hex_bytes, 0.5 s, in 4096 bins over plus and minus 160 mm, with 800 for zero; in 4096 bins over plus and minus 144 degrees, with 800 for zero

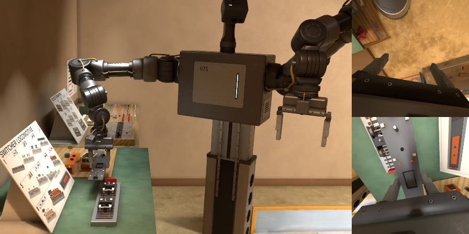R -292 512 1411, 0 100 1, -100 1 -9, 56. L 361 256 980, 0 100 0, 89 0 -45, 110. Base. Camera 605, 1 21 98, 100 -4 0

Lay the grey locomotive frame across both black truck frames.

DC77C88157FD7FF7F7995800800800800800800000800800800
